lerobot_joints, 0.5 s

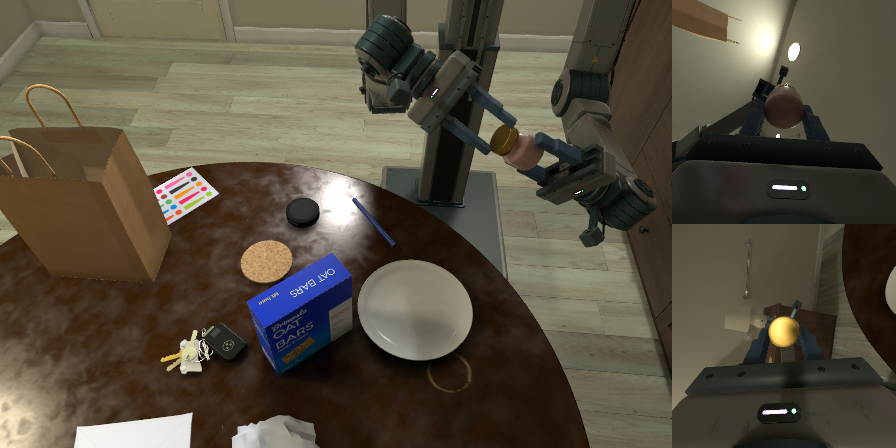R joints 30 -4 110 51 -93 32, 629 -48 304, 42 82 -39, 17 -50 -85, 43. L joints 27 -6 75 114 -83 -156, 632 5 275, 0 -87 50, 25 48 84, 51. Torso joints 871. Camera 1231 -203 820, -62 -9 -78, -11 99 -3
{"right_j1.pos": 29.8, "right_j2.pos": -4.2, "right_j3.pos": 110.2, "right_j4.pos": 50.9, "right_j5.pos": -92.8, "right_j6.pos": 31.8, "right_grip.pos": 39, "left_j1.pos": 27.0, "left_j2.pos": -6.0, "left_j3.pos": 75.3, "left_j4.pos": 113.8, "left_j5.pos": -82.8, "left_j6.pos": -155.8, "left_grip.pos": 47, "t1.pos": 870.5}

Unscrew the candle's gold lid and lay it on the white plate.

{"right_j1.pos": 29.7, "right_j2.pos": -4.0, "right_j3.pos": 110.1, "right_j4.pos": 51.6, "right_j5.pos": -92.4, "right_j6.pos": 31.9, "right_grip.pos": 33, "left_j1.pos": 26.7, "left_j2.pos": -6.1, "left_j3.pos": 75.5, "left_j4.pos": 113.9, "left_j5.pos": -82.3, "left_j6.pos": -111.8, "left_grip.pos": 41, "t1.pos": 870.5}
